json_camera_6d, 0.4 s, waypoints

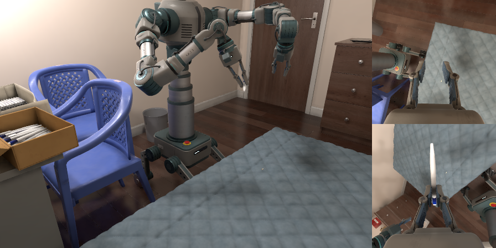R 218 -160 979, 48 84 24, -85 38 37, 9. L 436 -245 1192, 14 60 79, 85 34 -41, 41. Base. Camera 691, -2 -92 -40
{"right": {"position": [0.218, -0.160, 0.979], "rotation": [-0.215, 0.386, -0.897, -0.848, 0.382, 0.368], "gripper": 0.009}, "left": {"position": [0.436, -0.245, 1.192], "rotation": [0.510, -0.726, 0.462, 0.849, 0.337, -0.408], "gripper": 0.041}, "base": [0.000, 0.000, 0.000]}

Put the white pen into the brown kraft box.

{"right": {"position": [0.098, -0.137, 0.919], "rotation": [-0.297, 0.393, -0.870, -0.866, 0.273, 0.419], "gripper": 0.000}, "left": {"position": [0.437, -0.246, 1.193], "rotation": [0.510, -0.724, 0.463, 0.849, 0.337, -0.408], "gripper": 0.041}, "base": [0.000, 0.000, 0.000]}
